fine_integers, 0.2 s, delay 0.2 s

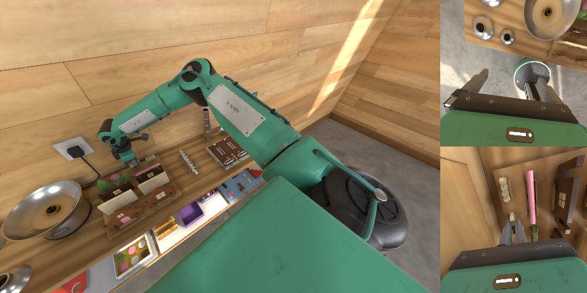R 701 -8 56, 13 0 -99, -99 3 -13, 8. L 450 375 314, 0 0 -100, 0 -100 0, 110. Base. Camera 119 -48 601, 54 -44 -71, -63 -78 0
70078,-814,5586,-21144,21888,-1464,756,44969,37476,31404,31389,6,-74,11000,0,0,0

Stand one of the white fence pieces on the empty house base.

65505,-8145,8476,-21136,22061,-1254,655,44923,37407,31463,31395,8,-67,11000,2,6,0
